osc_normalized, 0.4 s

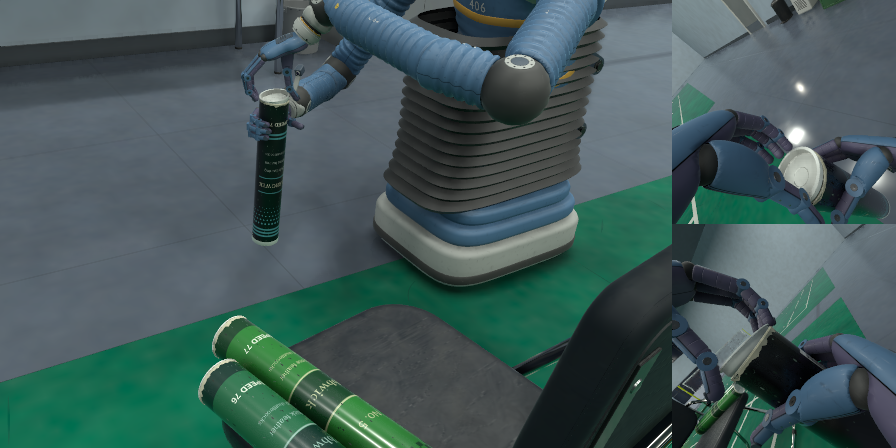R 687 -7 501, 17 98 6, 98 -17 -4, 62, tips 10 5 145, 23 84 141, 7 81 142, -9 85 137. L 697 -29 569, 0 -7 -100, -91 40 -3, 77, tips 15 5 142, 23 -87 142, 6 -88 142, -10 -89 137. Camera 1385 1251 1080, -49 -71 -50, -84 53 7

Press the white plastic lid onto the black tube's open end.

[0.000, 0.000, 0.000, 0.000, 0.000, 0.000, 0.18, 0.000, 0.000, 0.000, 0.000, 0.000, 0.000, 0.000, 0.000, 0.000, 0.000, 0.000, 0.000, 0.003, -0.004, -0.001, -0.002, 0.001, 0.062, 0.01, 0.006, -0.019, 0.012, 0.000, 0.003, 0.000, 0.000, 0.011, 0.000, 0.000, 0.042, 0.000]
